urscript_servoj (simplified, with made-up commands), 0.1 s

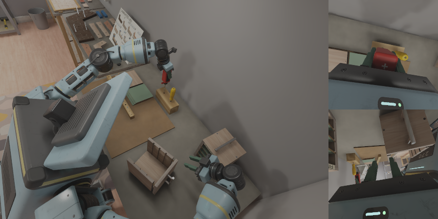R joints 143 55 -106 72 151 -94 90, 538 -298 200, -26 73 -64, -94 -33 0, 34. L joints 149 16 -111 43 108 -81 24, 739 210 242, 33 -1 -94, -2 -100 0, 42. Torso joints 297. Base. Camera 224 -425 944, 39 46 -79, 84 -53 11
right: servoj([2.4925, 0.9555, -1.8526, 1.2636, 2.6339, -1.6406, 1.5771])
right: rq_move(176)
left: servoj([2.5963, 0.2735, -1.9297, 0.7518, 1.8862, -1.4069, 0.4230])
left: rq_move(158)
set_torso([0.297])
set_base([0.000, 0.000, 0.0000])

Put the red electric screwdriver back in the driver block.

right: servoj([2.4925, 0.9564, -1.8526, 1.2643, 2.6339, -1.6406, 1.5769])
left: servoj([2.5930, 0.2820, -1.9297, 0.7717, 1.8801, -1.3951, 0.4334])
left: rq_move(181)
